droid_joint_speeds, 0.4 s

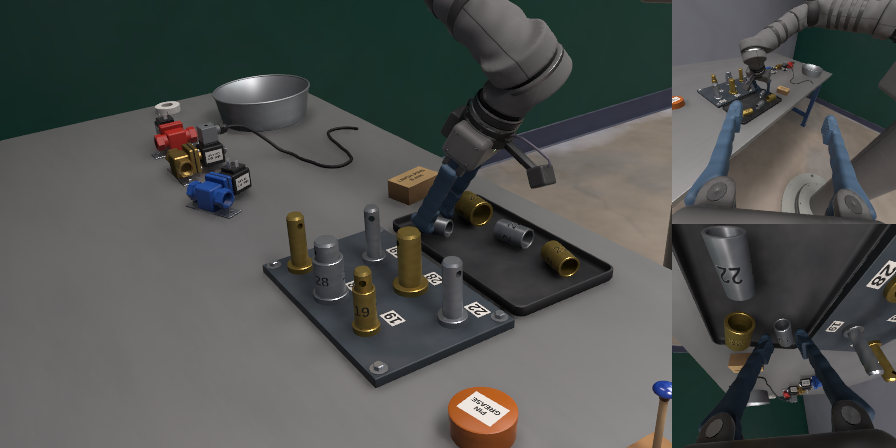R joints 89 36 -115 92 -141 112 -59, 525 -321 35, -7 -49 -87, 99 -14 0, 36. L joints 13 37 -5 121 -98 90 -76, 412 108 243, 3 -97 -24, -100 -3 1, 124. Camera 1342 37 481, -75 -48 -45, -50 86 -8

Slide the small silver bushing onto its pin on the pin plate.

[-0.02, 0.00, 0.00, -0.02, 0.00, -0.02, 0.00, 1.00, 0.00, 0.00, 0.00, 0.00, 0.00, 0.00, 0.00, 0.00]
